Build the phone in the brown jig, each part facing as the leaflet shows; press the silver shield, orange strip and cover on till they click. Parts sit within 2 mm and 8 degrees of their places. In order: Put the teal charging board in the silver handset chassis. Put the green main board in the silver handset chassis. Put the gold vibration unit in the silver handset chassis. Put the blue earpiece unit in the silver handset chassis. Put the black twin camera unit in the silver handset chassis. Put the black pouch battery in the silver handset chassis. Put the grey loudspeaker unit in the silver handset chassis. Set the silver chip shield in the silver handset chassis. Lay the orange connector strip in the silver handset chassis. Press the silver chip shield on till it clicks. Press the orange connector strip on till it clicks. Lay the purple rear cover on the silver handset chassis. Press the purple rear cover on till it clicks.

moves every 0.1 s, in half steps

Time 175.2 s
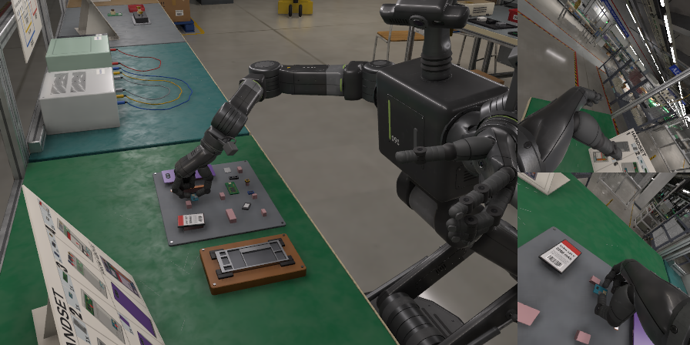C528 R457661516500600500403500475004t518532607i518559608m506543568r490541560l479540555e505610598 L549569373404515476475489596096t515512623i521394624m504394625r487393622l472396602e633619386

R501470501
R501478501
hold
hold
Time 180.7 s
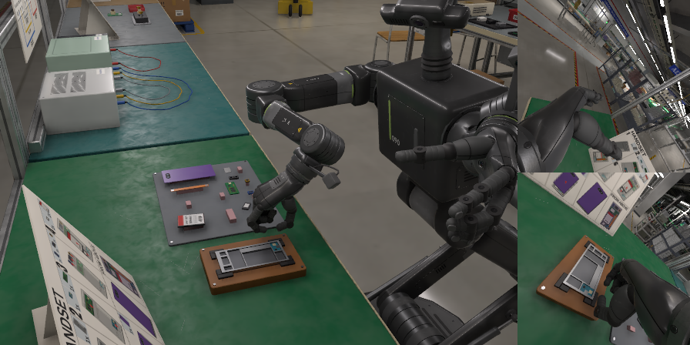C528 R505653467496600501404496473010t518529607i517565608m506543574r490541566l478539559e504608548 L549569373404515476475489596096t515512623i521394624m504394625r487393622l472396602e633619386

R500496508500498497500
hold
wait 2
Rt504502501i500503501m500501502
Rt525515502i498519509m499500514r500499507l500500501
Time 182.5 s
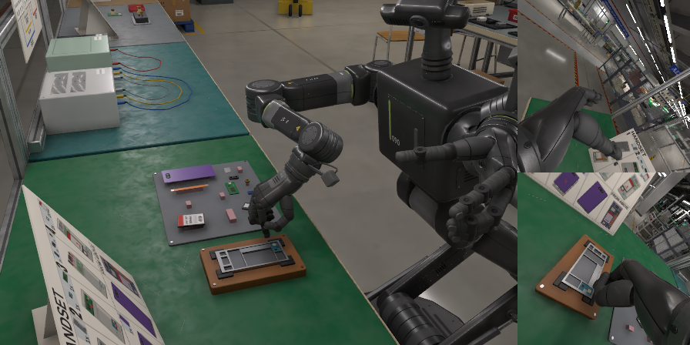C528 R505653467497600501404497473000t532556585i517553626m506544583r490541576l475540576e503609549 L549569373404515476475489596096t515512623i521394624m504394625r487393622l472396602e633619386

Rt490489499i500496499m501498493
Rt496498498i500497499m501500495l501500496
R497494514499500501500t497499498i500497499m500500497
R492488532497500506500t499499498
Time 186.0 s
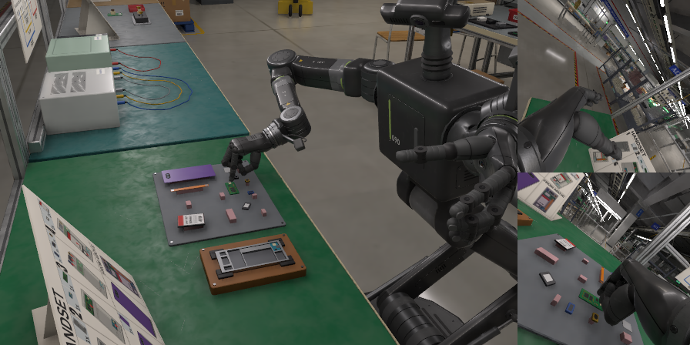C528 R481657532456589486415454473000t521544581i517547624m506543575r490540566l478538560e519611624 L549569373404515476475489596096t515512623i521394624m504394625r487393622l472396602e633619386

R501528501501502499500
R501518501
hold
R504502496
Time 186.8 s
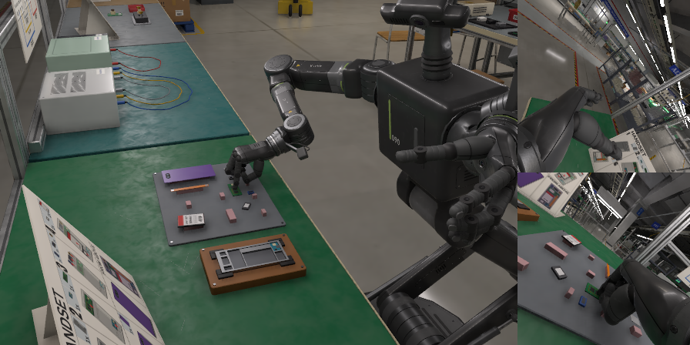C528 R484661530456589487415455474000t521544581i518546624m506543575r490540566l478538560e517614620 L549569373404515476475489596096t515512623i521394624m504394625r487393622l472396602e633619386

R509500492
R503494497i499503501
R501486499
R500482500502500496500
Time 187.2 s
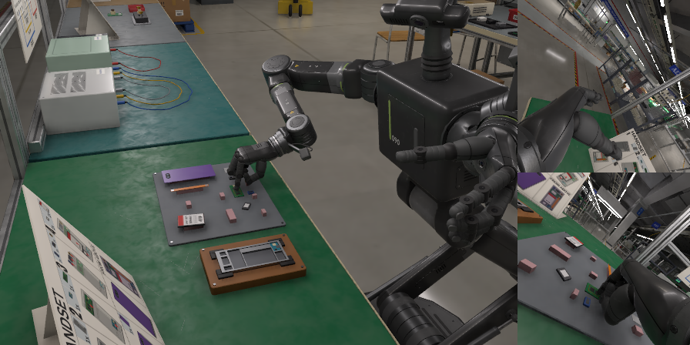C528 R485661528457589487415455474000t521544581i517548625m506543575r490540566l478538560e516613619 L549569373404515476475489596096t515512623i521394624m504394625r487393622l472396602e633620386

R499482501502500490500i500499500
R497482503505500482500
R494480503507500475500
R491476503508500471500
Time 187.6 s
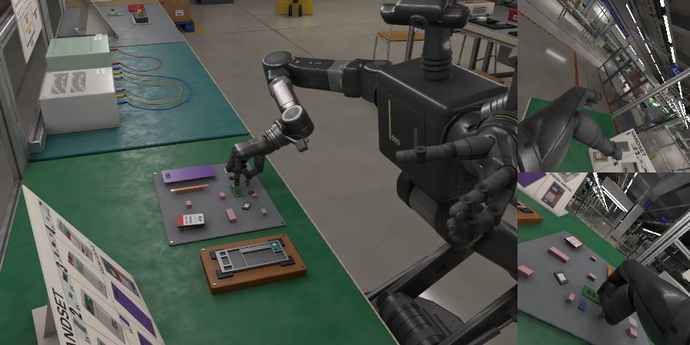C528 R485657528466594490411465473000t521544581i517548624m506543575r490540566l478538560e516609619 L549569373404515476475489596096t515512623i521394624m504394625r487393622l472396602e633619386

R491476503508500471500
R491480503508500473500
R491484503508500479500
R494490503505500487500
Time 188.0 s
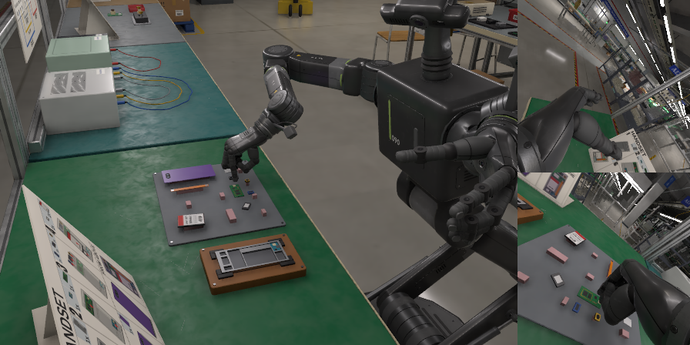C528 R484654529483598495406482471000t521544581i517548624m506543575r490540566l478538560e515604618 L549569373404515476475489596096t515512623i521394624m504394625r487393622l472396602e633619386

R497492503502500493500e499484499
hold
R500496503500500497500
hold
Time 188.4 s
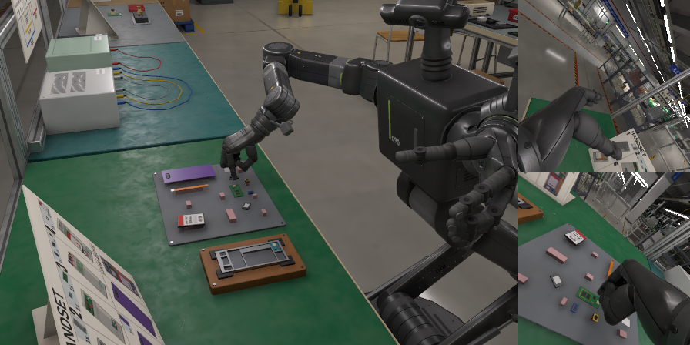C528 R483653529486599496405486471000t521544581i517548624m506543575r490540566l478538560e515602618 L549569373404515476475489596096t515512623i521394624m504394625r487393622l472396602e633620386

hold
hold
hold
Rt500501507i499509502
Rt498492529i498528505
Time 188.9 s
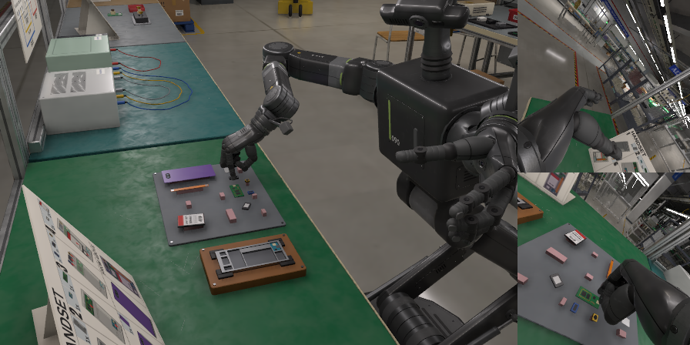C528 R483653529487599496405486471000t521544586i516553626m506543575r490540566l478538560e515602618 L549569373404515476475489596096t515512623i521394624m504394625r487393622l472396602e633620386

Rt496468542i498545502
Rt494449532i499545496l501501500
Rt496456513i500530495
Rt498474499
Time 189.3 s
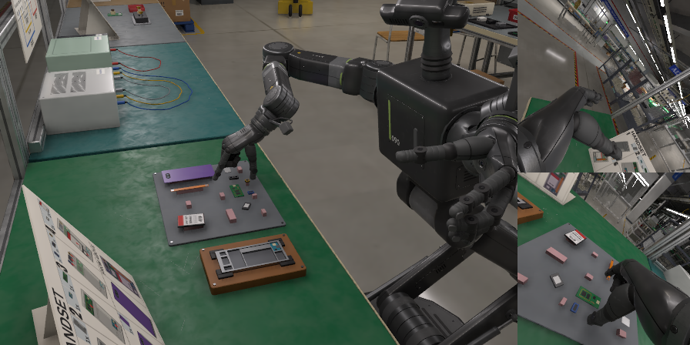C528 R483653529487599496405486471064t515494625i515603625m506543575r490540566l479539560e515602618 L549569373404515476475489596096t515512623i521394624m504394625r487393622l472396602e633620386

Rt500490498
hold
hold
R501500501t500508501i500490502
R500502500500500497500t500511501i500485502
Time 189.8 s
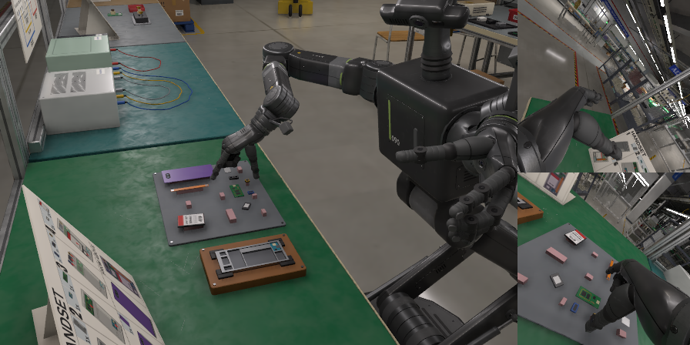C528 R483653529487599496405486471068t515490624i515603624m506543575r490540566l479539560e515602618 L549569373404515476475489596096t515512623i521394624m504394625r487393622l472396602e633620386

R500506500502500496500t500513501i500484497
R500506500502500493500t500510497i500488491
R500508500503500492500t500511491i501489484
R500508500503500492500t500513483i501490487
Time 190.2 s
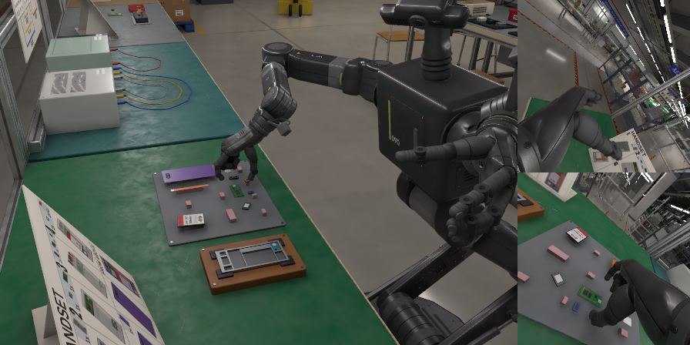C528 R484654529491600497405491471041t516507621i516582615m506543575r490540566l479539560e514602617 L549569373404515476475489596096t515512623i521394624m504394625r487393622l472396602e633620386

R500508500502498493500i501490492
R500506500502498493500t500510491i500497497
R500506500502500493500t500503497i500497499
R500506500502500493500t501503499i500498500
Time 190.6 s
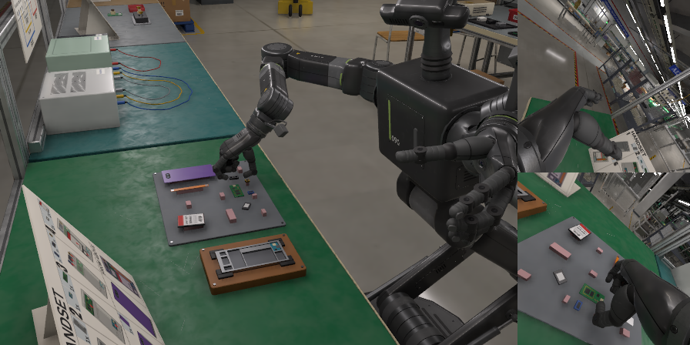C528 R484656529496600499405496470024t516519607i516574607m506543575r490540566l479539560e513602616 L549569373404515476475489596096t515512623i521394624m504394625r487393622l472396602e633620386

R500506500502500493500i500498500
R500504500t500509498i501492497m500500497r500500498l500500498
R501502501502500496500t500503500i500499500m500500499r500500499l500500499
R501502501t500504499i500495499m500500499r500500499
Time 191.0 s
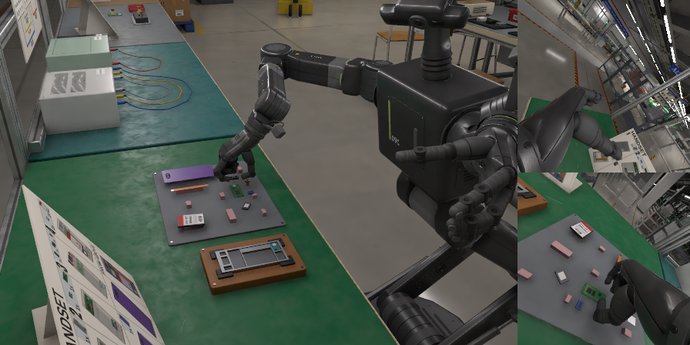C528 R484657528499600500405499470017t516524606i517568606m506543573r490540565l479539559e513602615 L549569373404515476475489596096t515512623i521394624m504394625r487393622l472396602e633620386

Rt500498501i499504502m500500502r500500501l500500501
hold
hold
Ri500501500
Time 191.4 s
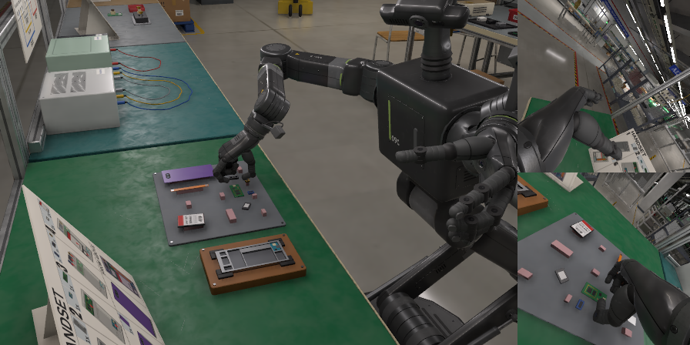C528 R484658528500600500405500470020t516523606i517572608m506543575r490540566l478539560e513602615 L549569373404515476475489596096t515512623i521394624m504394625r487393622l472396602e633620386

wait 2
R500512503
R500528503499502501500
R501538501
R501536501
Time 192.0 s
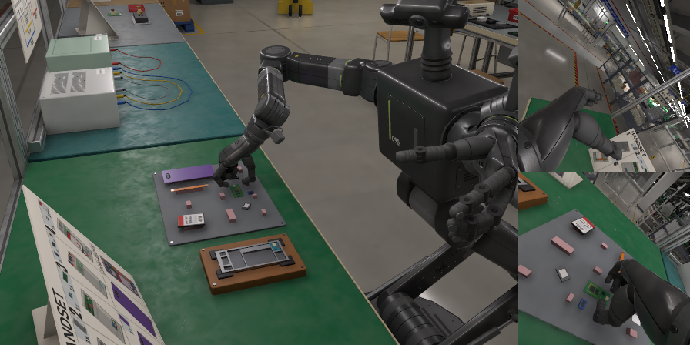C528 R484661528500600500404500471020t516523606i517571608m506543575r490540566l478539560e513604615 L549569373404515476475489596096t515512623i521394624m504394625r487393622l472396602e633620386

R501526501
R500514503
hold
hold
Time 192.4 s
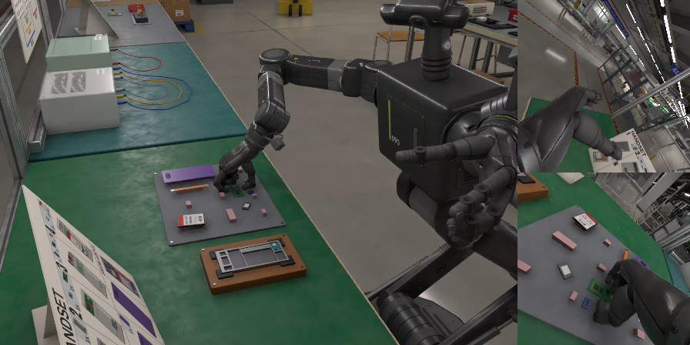C528 R484665528499600500404499471020t516523606i517571607m506543575r490540566l478539560e513606615 L549569373404515476475489596096t515512623i521394624m504394625r487393622l472396602e633619386

hold
R501500501t501503500i500498501
R501498501t501505500i500495501
hold
Ri501495500
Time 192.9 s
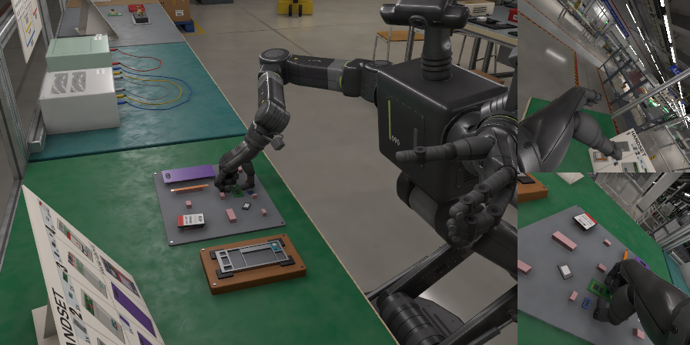C528 R484665528499600500404499471014t517527606i517567608m506543575r490540566l478539560e513606615 L549569373404515476475489596096t515512623i521394624m504394625r487393622l472396602e633620386

Ri501495500
Rt500501500i500495500
Rt500498500i500499500
Rt500501499i500498499m500500498r500500498l501500499
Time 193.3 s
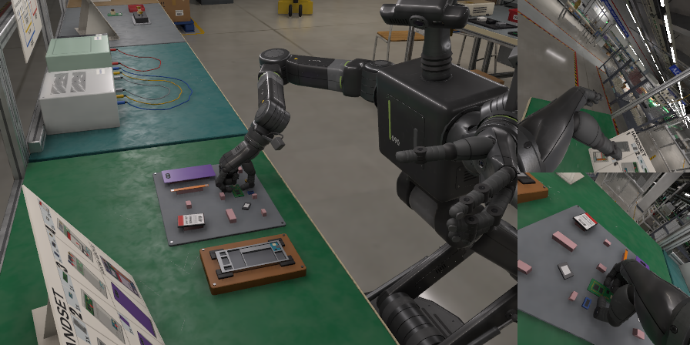C528 R484665528499600500404499471012t517527607i518564608m506543574r490540566l478539560e513606615 L549569373404515476475489596096t515512623i521394624m504394625r487393622l472396602e633620386

Rm500500497r500500497l501500497
Rt500503499i500497499m500500497r500500497
R500494503m500500497r500500497l500500497
R500488503m500500497
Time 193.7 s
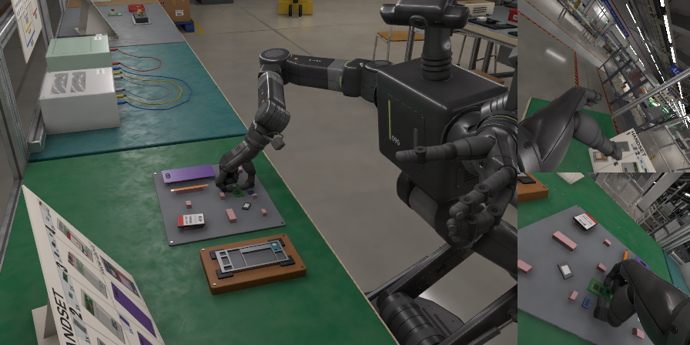C528 R484665528500600500404500471011t517528607i517564608m506543570r490540562l479539556e513606615 L549569373404515476475489596096t515512623i521394624m504394625r487393622l472396602e633620386

R500480503m500500497r500501498l500501498
R501472501
R501468501e500478500
R501464501
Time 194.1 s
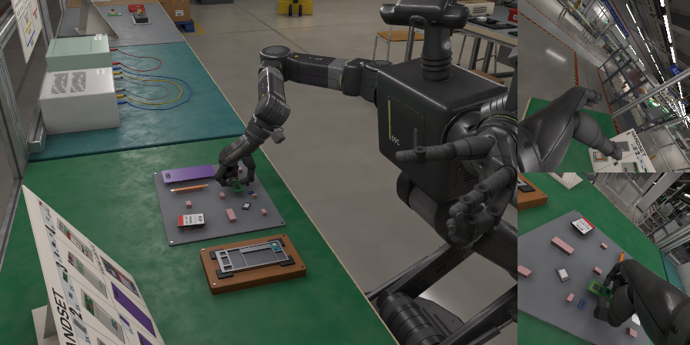C528 R484660528499600500404499471011t517528607i517564608m506543568r490541561l479540555e513604615 L549569373404515476475489596096t515512623i521394624m504394625r487393622l472396602e633620386

R501470501
R501478501
hold
hold
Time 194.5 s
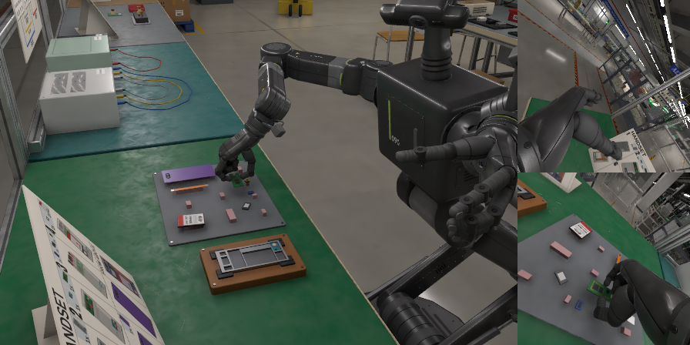C528 R484657528499600500404499471011t517528607i517564608m506543568r490541561l479540555e513602615 L549569373404515476475489596096t515512623i521394624m504394625r487393622l472396602e633620386

hold
R501498480
R500498456
R500496424500498503500
R499496402
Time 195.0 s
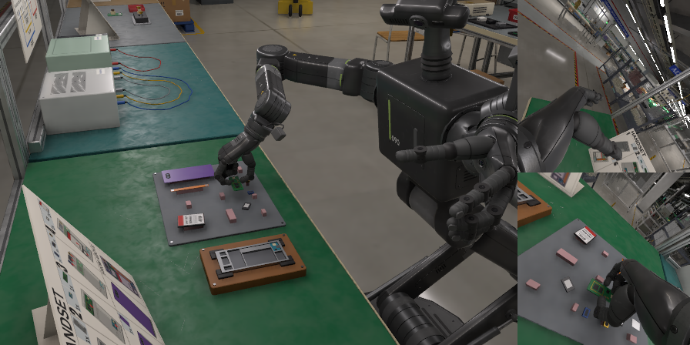C528 R484656521499600500404499471011t517528607i517564608m506543568r490541561l479540555e509602608 L549569373404515476474489596096t515512623i521394624m504394625r487393622l472396602e633619386

R501496387498498504500e455498387
R503498385498500504500e462496383
R503498385497500506500e472498381
R504496387497500506500e480502385
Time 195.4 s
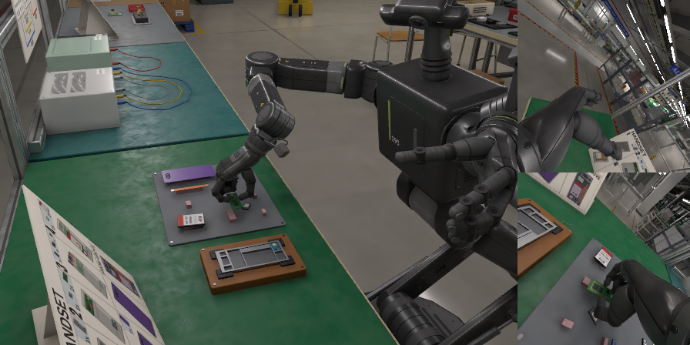C528 R484656499497600499405497470011t517528607i517564608m506543568r490541561l479540555e501602586 L549569373404515476474489596096t515512623i521394624m504394625r487393622l472396602e633619386

R503496388e489504388
R503498388498500504500e496504387
R501498387498498504500e503504385
R503496388497498506500e510504390
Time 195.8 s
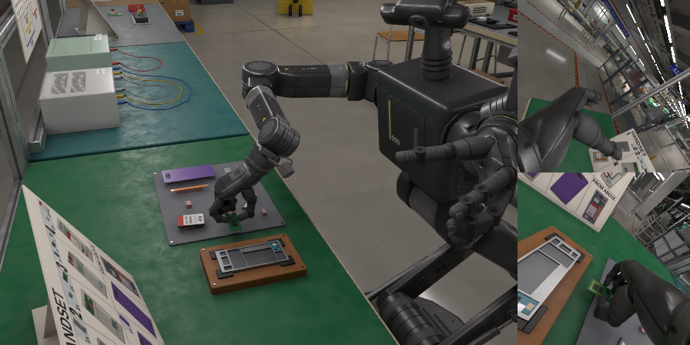C528 R484656477494600499405494470011t517528607i517564608m506543568r490541561l479540555e500602565 L549569373404515476474489596096t515512623i521394624m504394625r487393622l472396602e633619386

R503498388e517506392
R505500391497500506500e524508393
R509502413e524508412
R512504440
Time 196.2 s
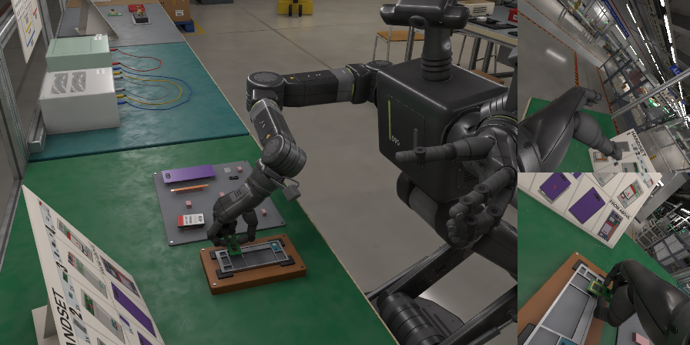C528 R485657457492600498405492469011t517528607i517564608m506543568r490541561l479540555e504603545 L549569373404515476474489596096t515512623i521394624m504394625r487393622l472396602e633619386

R508504468
R505504485
R502500496
R501498501499500501500
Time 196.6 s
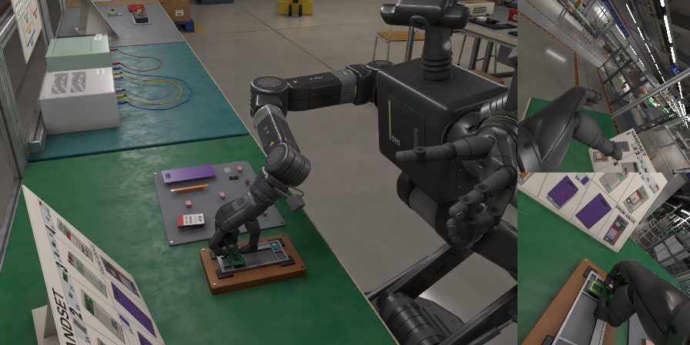C528 R486658452492600497405491470011t517528607i517564608m506543568r490541561l479540555e506604540 L549569373404515476475489596096t515512623i521394624m504394625r487393622l472396602e633619386

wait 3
R501498501
hold
R501502501
R503506503497500500500
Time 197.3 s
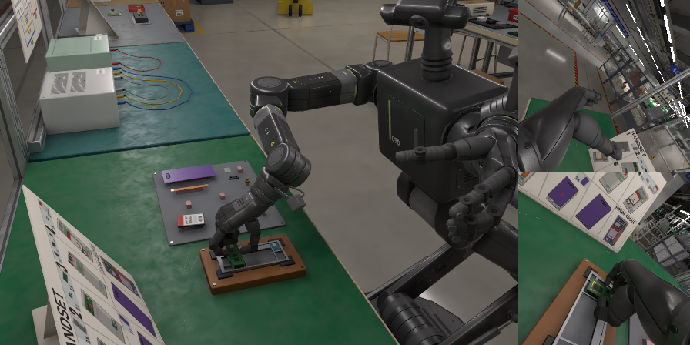C528 R486658452491600497405491470011t517528607i517564608m506543568r490541561l479540555e506605541 L549569373404515476475489596096t515512623i521394624m504394625r487393622l472396602e633619386

R504508502
hold
R504502502
R506500500
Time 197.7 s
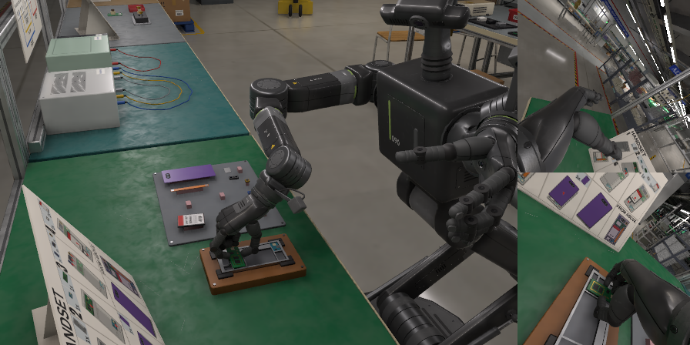C528 R486659452491600496405490470011t517528607i517564608m506543568r490541561l479540555e506606541 L549569373404515476475489596096t515512623i521394624m504394625r487393622l472396602e633619386

R507500499
R504500499500500497500e503510494
Re502512496
R501498501
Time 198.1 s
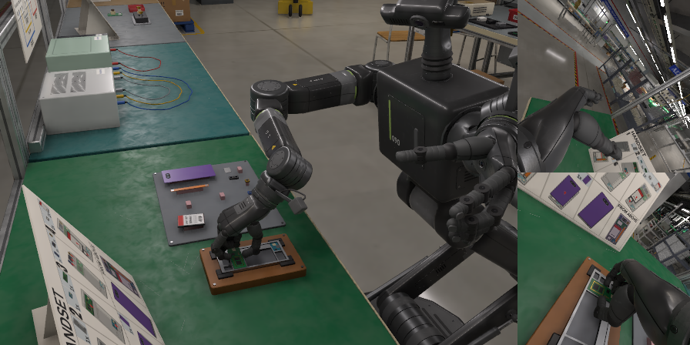C528 R487660451492600496405492470011t517528607i517565608m506543568r490541561l479540555e506607540 L549569373404515476475489596096t515512623i521394624m504394625r487393622l472396602e633619386

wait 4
R503498503
hold
hold
hold
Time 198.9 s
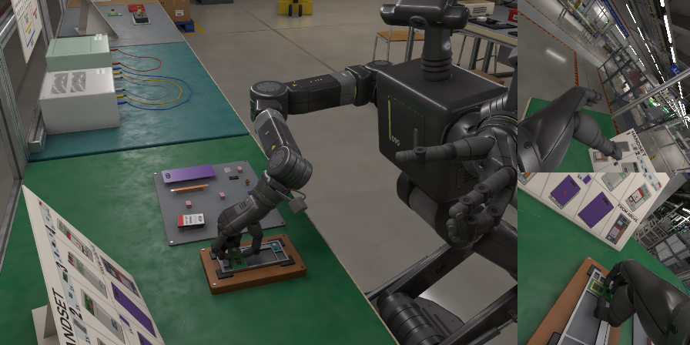C528 R487660451492600496405492470011t517528607i517565609m506543568r490541561l479540555e506607540 L549569373404515476475489596096t515512623i521394624m504394625r487393622l472396602e633619386

Rt499500500i500498499
Rt500499500i500499500
Ri500501500
Rt500498500i500502500
Rt500497500i500503500
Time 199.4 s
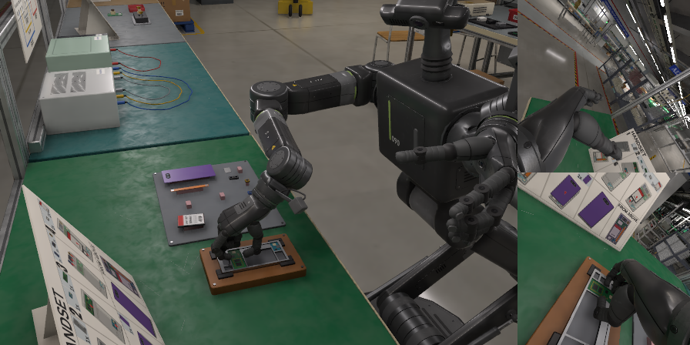C528 R487660451493600496405492470013t517527606i517566609m506543568r490541561l479540555e506607540 L549569373404515476475489596096t515512623i521394624m504394625r487393622l472396602e633619386

Rt500497500i500503500
Ri500503500m500500501r500500501l500500501
Ri500502499m500500504r500500502l500500502
R501494501m500500505
